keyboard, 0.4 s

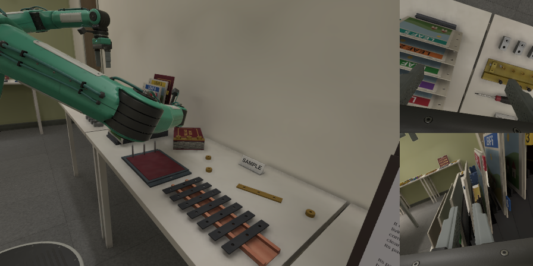R -211 199 971, -63 0 77, 76 21 62, 17. L -483 32 1113, 0 100 0, -71 0 71, 110. Base. Camera 395, 2 31 95, 100 -6 0

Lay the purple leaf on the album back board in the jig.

R> a10 r2 w15 e1
